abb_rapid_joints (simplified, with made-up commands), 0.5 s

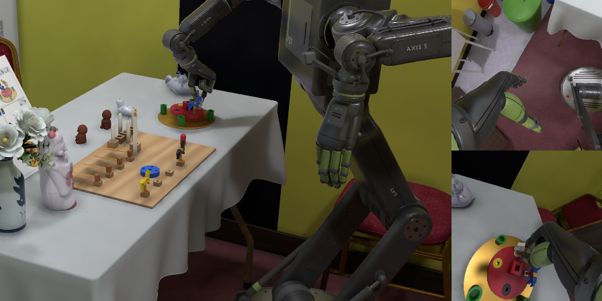R joints 31 85 -67 99 -100 91 2, 215 -523 805, 3 1 -100, -97 -25 -4, 0, tips 15 36 124, 16 56 126, 6 45 63, -10 43 56, -22 42 51. L joints 65 132 -69 136 101 -77 41, 140 430 1030, -47 -32 -83, -68 -47 56, 96, tips 15 12 123, 21 -106 124, 4 -106 125, -13 -107 122, -28 -104 102. Torso joints 451. Base. Camera 721 1685 1635, -24 -88 -41, -97 24 6
T_ROB_R: MoveAbsJ [31.1,84.8,-67.1,98.8,-100.3,90.5,1.7], v10, fine, tool0;
T_ROB_R: g_MoveTo 0.0;
T_ROB_R: Set_thumb [15.2,35.6,124.0];
T_ROB_R: Set_index [16.4,55.9,125.8];
T_ROB_R: Set_middle [6.5,44.9,63.0];
T_ROB_R: Set_ring [-9.9,43.2,56.3];
T_ROB_R: Set_little [-21.6,41.9,51.4];
T_ROB_L: MoveAbsJ [64.8,132.0,-69.0,136.5,100.9,-77.4,41.4], v10, fine, tool0;
T_ROB_L: g_MoveTo 96.0;
T_ROB_L: Set_thumb [15.1,12.0,123.1];
T_ROB_L: Set_index [21.1,-105.7,124.2];
T_ROB_L: Set_middle [4.0,-106.2,125.3];
T_ROB_L: Set_ring [-12.5,-106.9,121.5];
T_ROB_L: Set_little [-28.1,-104.4,102.2];
Set_torso [450.9];
Set_base [0.0,0.0,0.0];

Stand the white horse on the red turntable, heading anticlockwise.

T_ROB_R: MoveAbsJ [31.8,86.6,-66.2,100.7,-99.3,91.8,1.8], v30, fine, tool0;
T_ROB_R: g_MoveTo 29.0;
T_ROB_R: Set_thumb [14.9,15.1,124.2];
T_ROB_R: Set_index [15.4,76.1,125.8];
T_ROB_R: Set_middle [6.5,44.9,68.0];
T_ROB_R: Set_ring [-9.9,41.2,62.3];
T_ROB_R: Set_little [-20.6,39.9,56.4];
Set_base [0.0,0.1,0.0];
